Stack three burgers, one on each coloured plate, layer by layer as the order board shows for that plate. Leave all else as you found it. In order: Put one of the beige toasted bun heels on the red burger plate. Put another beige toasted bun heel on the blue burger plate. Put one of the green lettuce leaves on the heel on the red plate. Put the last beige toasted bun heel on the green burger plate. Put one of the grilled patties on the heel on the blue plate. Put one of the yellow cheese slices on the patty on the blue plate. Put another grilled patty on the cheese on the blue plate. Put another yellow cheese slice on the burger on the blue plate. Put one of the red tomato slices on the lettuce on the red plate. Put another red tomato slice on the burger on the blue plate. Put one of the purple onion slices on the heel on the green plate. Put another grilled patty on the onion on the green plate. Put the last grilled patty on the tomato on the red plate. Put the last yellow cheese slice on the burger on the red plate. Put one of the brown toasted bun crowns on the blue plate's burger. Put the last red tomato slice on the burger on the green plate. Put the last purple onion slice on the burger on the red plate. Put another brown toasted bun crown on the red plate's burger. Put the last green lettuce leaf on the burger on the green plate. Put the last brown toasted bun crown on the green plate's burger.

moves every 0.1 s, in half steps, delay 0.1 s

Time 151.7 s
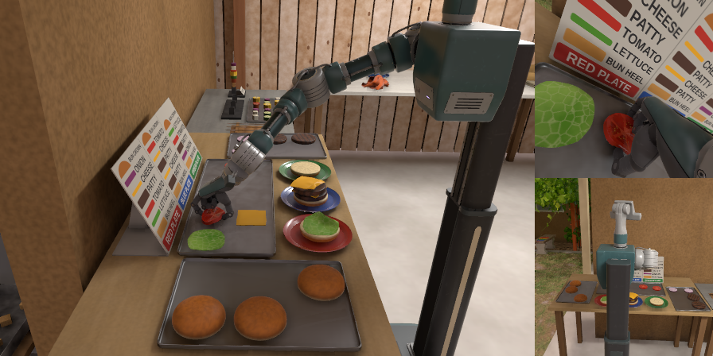C526 R467662510502600500403502523034t515512612i516578610m506544566r490540559l479540553e537578565

R502466499t500504499i500497499m500501499r499502499l500501499
R504452499i500498499m500500501r499502500
R504452499t500503499m500500503r500501502l500500501
R501460497i500498499m500500503r500500503l500499503
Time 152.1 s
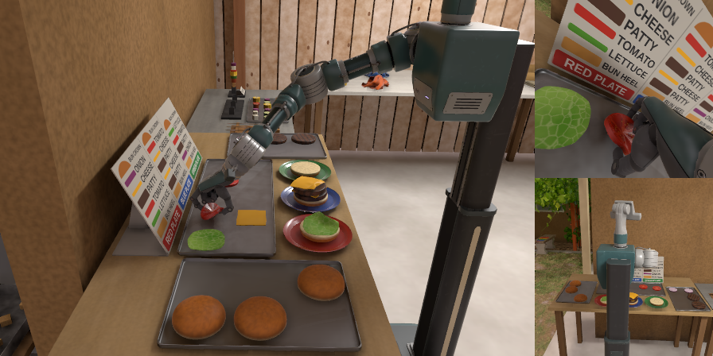C526 R467654510501600500403501523036t515511612i515580610m506544566r490542558l478541553e536575568

R501478497t500502500m500500504r500499503
Rr500499503l501499503
Ri500498500m500500503
Rr500500502l501500502
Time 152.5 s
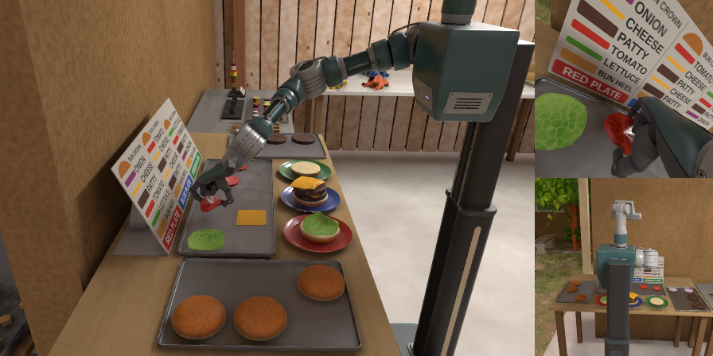C526 R467652510501600500403501523037t514510612i515581610m506544569r490541562l479540556e536573569

R508498498m500500502
R527496492r500500502l500500501e500494506
R552496486e500494515
R581496478m500500501l500500501e502500520
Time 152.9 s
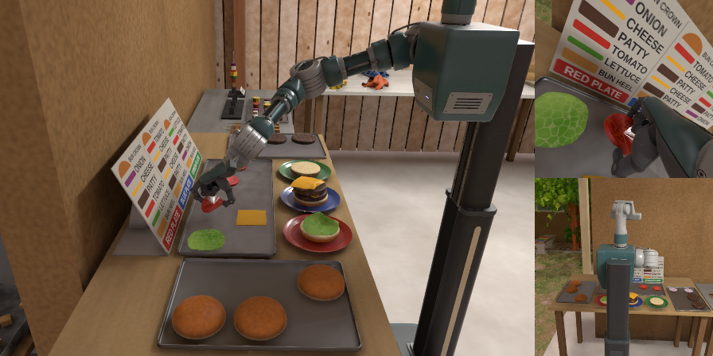C526 R470651509501600500403501523037t514510612i515582610m506544572r490541564l479539558e536572571

R601498474e504506520
R610496469e504506513
R610496469500502500500e506512506
R612496469e506516500
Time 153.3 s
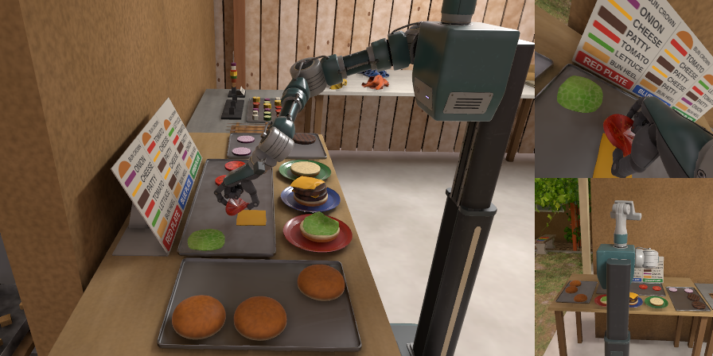C526 R491651504500600500403500523037t514510612i515582610m506544572r490541565l479539558e537574574

R612498471e506518492
R612498469e505520484
R612496469e506522479
R612496469e506524473
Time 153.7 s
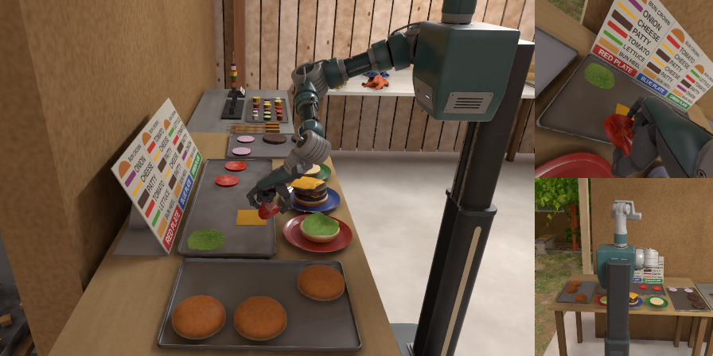C526 R514650499500600500403500524037t514510612i515582610m506544572r490541565l479540558e538578572

R610498469e508528466
R604506471e513534462
R593516475500500500500e517536461
R562528483
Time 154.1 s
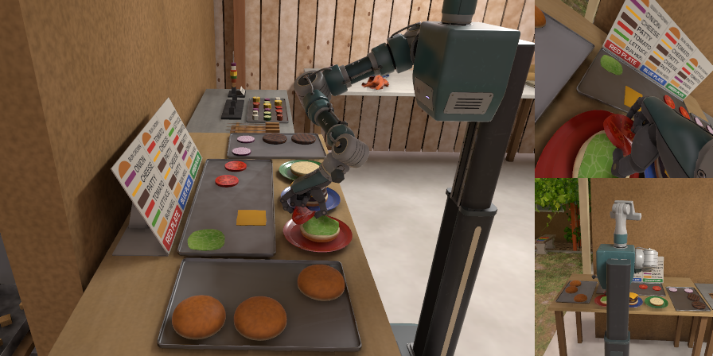C526 R536650493500600500403500524037t514510612i515582610m506544572r490541565l479540558e540585564

R531532490
R510522497
R504510499
hold
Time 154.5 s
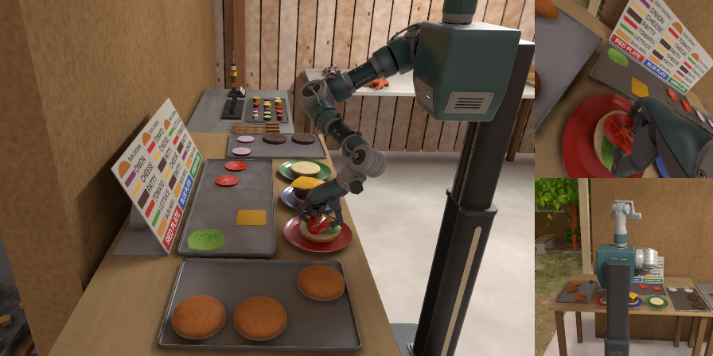C526 R542656492500600500403500524037t514510612i515582610m506544572r490541565l479540558e542588563

hold
R502492499
R502486499t501500505i500500506
R502478499t502493510i500508513m500500501r500499501l500500501
